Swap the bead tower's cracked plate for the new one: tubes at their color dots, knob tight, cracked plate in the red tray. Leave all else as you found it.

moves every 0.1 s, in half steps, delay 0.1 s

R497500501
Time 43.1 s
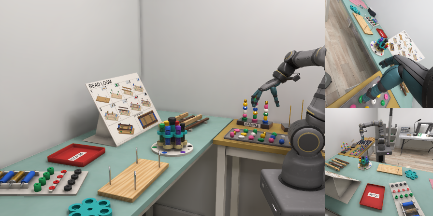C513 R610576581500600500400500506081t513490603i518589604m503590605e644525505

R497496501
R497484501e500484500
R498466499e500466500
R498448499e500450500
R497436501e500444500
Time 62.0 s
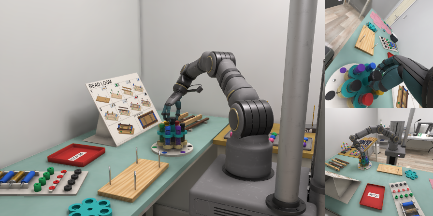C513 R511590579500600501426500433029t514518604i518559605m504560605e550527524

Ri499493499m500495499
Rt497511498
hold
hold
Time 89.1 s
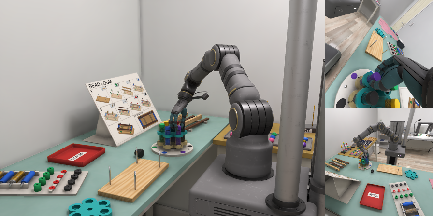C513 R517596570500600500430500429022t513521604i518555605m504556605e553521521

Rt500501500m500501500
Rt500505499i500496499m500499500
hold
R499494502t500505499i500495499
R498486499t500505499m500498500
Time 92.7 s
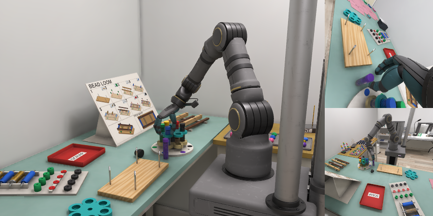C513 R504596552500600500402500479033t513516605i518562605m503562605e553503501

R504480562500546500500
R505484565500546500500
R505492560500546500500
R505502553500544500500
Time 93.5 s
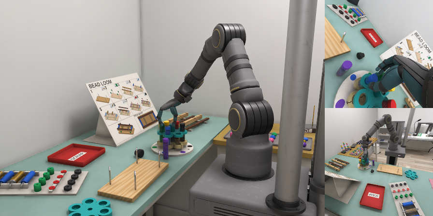C513 R506594569500600500403500525035t513515605i518563605m503563605e552505503

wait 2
R500500500
hold
Rt500506500i500495500m500495500
hold
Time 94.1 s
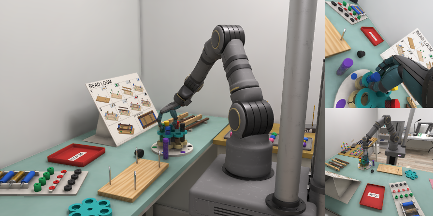C513 R506596569500600500403500525035t513515605i518563605m503563605e552505504

Ri500495500m500495500
Rt500505500i500494500m500495500
Rt500501500i500499500m500499500
Rt500505499i500497499m500498499
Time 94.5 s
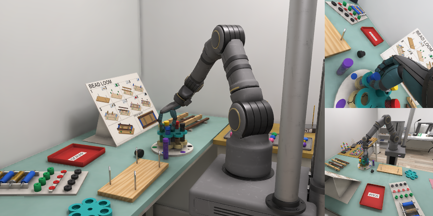C513 R506596569500600500403500525023t513521605i518557605m503557605e552505504

Rt500510497i500494498m500497499
Rt501514496i500491497m500495498
R500494500
R500486500t501511497m500496499
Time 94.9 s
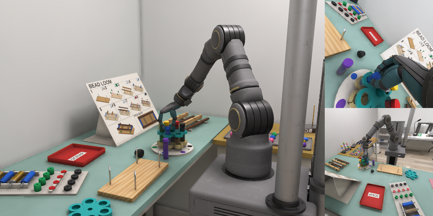C513 R506596569500600500403500525017t513525604i518555605m503555605e552505504

R500470500
R500452500
R498436499i499492498
R498424499
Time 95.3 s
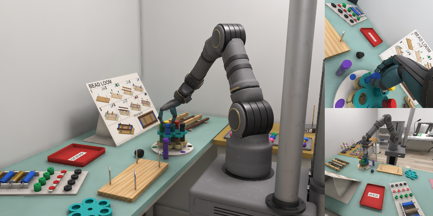C513 R506593569500600500403500525017t513525604i518555605m503555605e552504502

R482428488500502500500
R453444465500506500500
R429476442500510500500
R416512433500512500500
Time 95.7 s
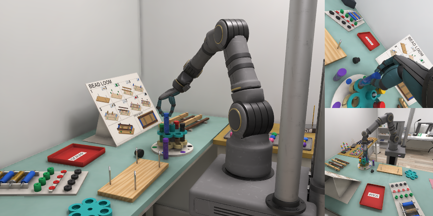C513 R503581567500600500404500526017t513525604i517554605m503555605e553501496

R429552442500514500500
R451588461500514500500
R475602479500514500500
R490598492500514500500
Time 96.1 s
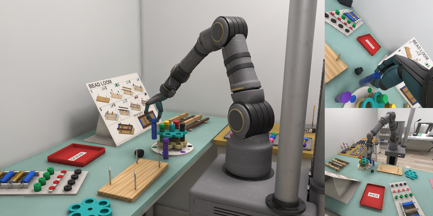C513 R491587557500600500406500534017t513525604i517554605m503555605e550500493

R499578497500510500500
R500554500
R500532500500502500500
hold
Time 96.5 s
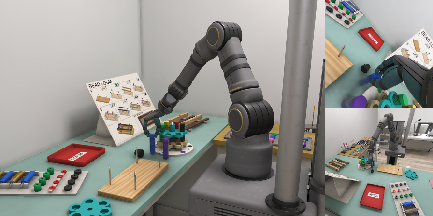C513 R490601556500600500408500539017t513525604i517554605m503555605e548503499

hold
hold
Rt501509498i500494499
Rt500503500i500498500m500499500
Rt500499500i500501500m500501500
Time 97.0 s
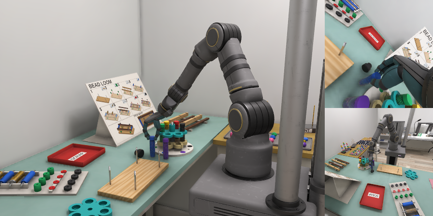C513 R490603556500600500408500540017t513525604i518555605m503555605e548504500

R500496500t500499500i500501500m500502500
R500470500t500498500i500502500m500502500
R503442506500502500500t500498500i500503500m500503500
R525432532500506500500t500494500i500506500m500506500
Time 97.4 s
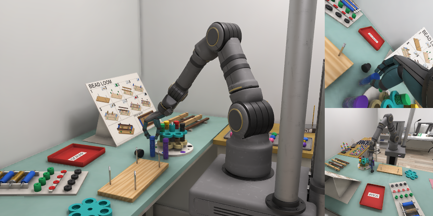C513 R490601556500600500408500540021t513523604i518556605m503557605e548504500

R551440565500512500500t500494500m500506500
R570456592500514500500t500495500i500504500
R578468603500516500500t500497500i500502500
R581476605500516500500t500498500
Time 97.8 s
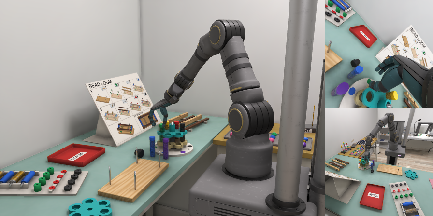C513 R498591567500600500411500545032t513517604i518562605m503563605e550502497

R581484605500516500500i500501500
R575502596500516500500
R564522583500516500500
R542540556
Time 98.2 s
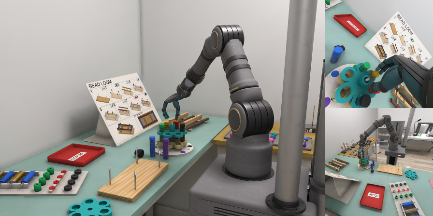C513 R511589584500600500415500553034t513516604i518563605m503563605e551505504

R521546528
R505536507
hold
hold
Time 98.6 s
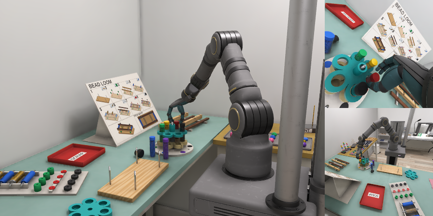C513 R515596589500600500417500556035t513516604i518563605m503563605e552510510

hold
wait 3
Rt500505500i500495500m500495500
hold
Rt500505500i500495500
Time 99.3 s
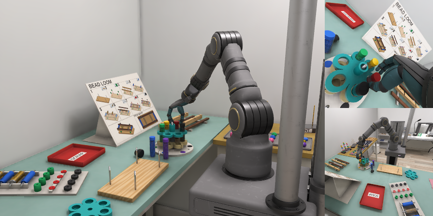C513 R515597589500600500417500556031t513518604i518561605m503561605e552510510

Rt500504500i500495500m500495500
Rt500504500i500495500m500495500
Rt500504500
Rm500499500
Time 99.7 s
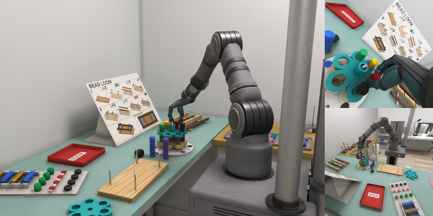C513 R515597589500600500417500556020t513522604i518555605m503555605e552510510

Rt501507498i500496499m500499499
Rt501512496i500493497m500497498
Rt501512496i499492497
R500494500t500510498m501496499
R500484500t500507499i499494499
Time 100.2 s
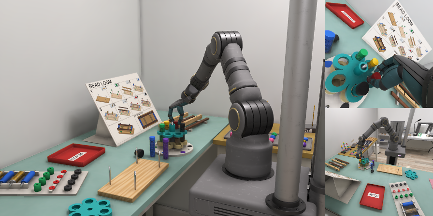C513 R515597589500600500417500556017t513525604i518554605m503555605e552510510

R500468500
R500452500t500508498m500497499
R500438500
R499424502
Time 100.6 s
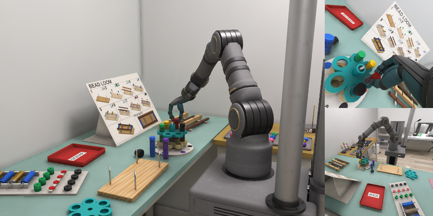C513 R515593589500600500417500556017t513524605i517554605m504554605e552509509

R506424510500506500500
R517432530500518500500
R532464550500528500500
R543506567500534500500
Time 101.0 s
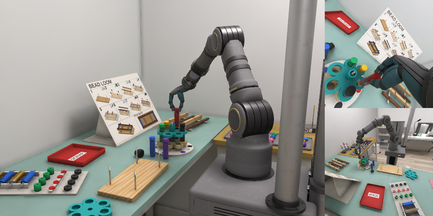C513 R516580590500600500419500559017t513524604i517554605m503554605e552506505

R546542574500534500500t500508498i500496499
R547564576500534500500t500507498
R546572574500534500500
R545578568500534500500m500498499
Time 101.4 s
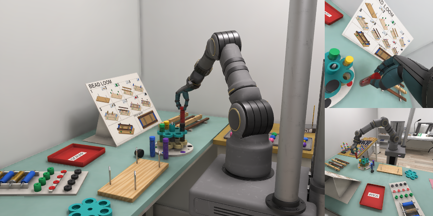C513 R523584602500600500432500574017t513524604i518554605m503554605e551511511

R539578558501536498500
R529574543503536499500t501509497i500495498
R517560528503530499500i500494498m500497499
R507544513t501510497i500493498
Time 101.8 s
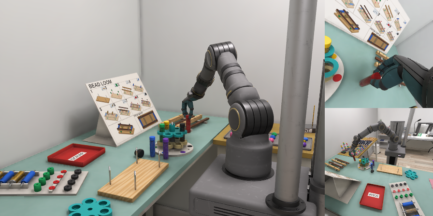C513 R530597612500600499449501586017t513524604i518554605m503554605e550520519

R502526505t501512497i499492498m500496499
Rm501495499
hold
hold
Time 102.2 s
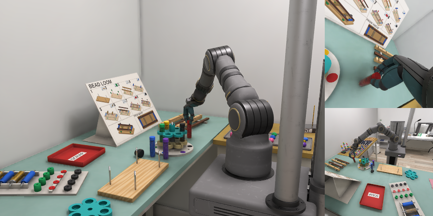C513 R531603614500600500456500590017t513525604i518554605m503554605e549523521

hold
Rt501510497i500493498m500496498
R499500497t500509498i500494498m500497499
R499502497
Rt500508498
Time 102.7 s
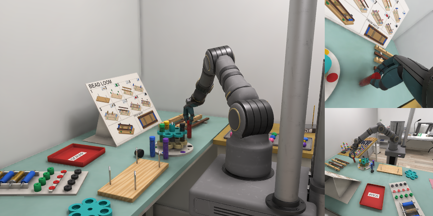C513 R531603614500600500456500590017t513524604i518553605m503554605e549523521

Ri500495499
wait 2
Rt500504499i499498499m500499499
Rt500499500i499500500m500499500
Ri500501500m500501500
R498496499t500498500i500502500m500502500
R498470499t500498500i500502500m500503500
R497442494500502500500t500497500i500503500m500503500
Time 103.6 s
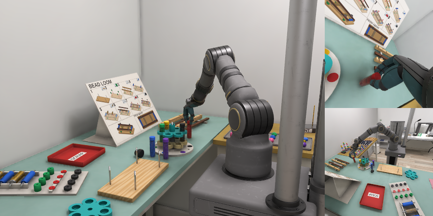C513 R531604614500600500456500590020t513522604i518555605m503555605e549523521

R489430466500514500500t500494500i500507500m500507500e473452450
R480440434500530500500
R472456407500542500500i500505500
R468466393500546500500
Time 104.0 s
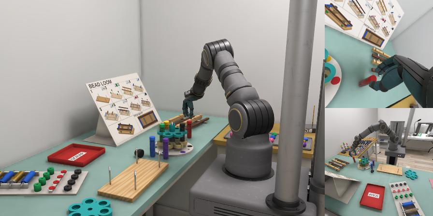C513 R530594609500600500462500592031t512518604i518561605m503561605e546516514

R467476390497546501500
R465484389497546501500
R469504398497546501500
R474520415500544500500
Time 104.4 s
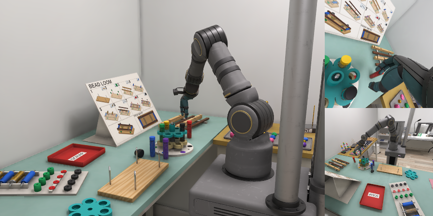C513 R524590591500600500487500599034t512516604i518563605m503563605e536507496

R484538443501532498500
R490544472501518498500
R498536492
hold
